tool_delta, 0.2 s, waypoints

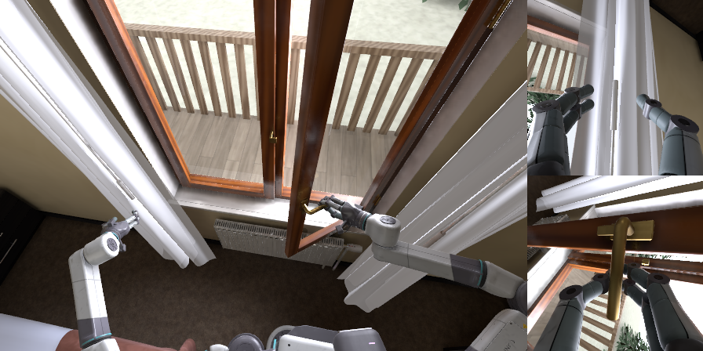R 191 917 478, -67 41 61, -30 -91 28, 0, tips 0 -4 143, 12 6 146, -12 0 144. L -577 1007 474, -18 62 76, -97 0 -24, 60, tips 0 39 146, 12 -38 147, -12 -38 147. Camera 2210, -2 83 55, 100 3 0

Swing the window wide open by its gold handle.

R511483458501510495500t500518489i500489495m500488493 L500500498500500500501t500500500i500500500m500500500
